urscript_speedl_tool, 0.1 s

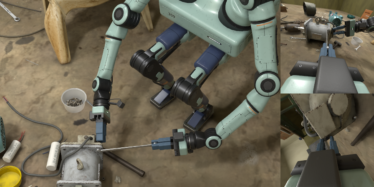R -76 1516 1094, 3 39 -92, 27 88 39, 20. L 134 1485 1051, -98 19 -3, -3 -1 100, 7. Camera 1671, 4 75 66, 100 -5 0

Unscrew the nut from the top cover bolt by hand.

speedl(in_tool([-0.003, -0.001, 0.003, 0.00, 0.00, 0.00]), a=5) # right
rq_move(201) # right
speedl(in_tool([0.000, 0.000, 0.000, 0.00, 0.00, 0.00]), a=5) # left
rq_move(255) # left
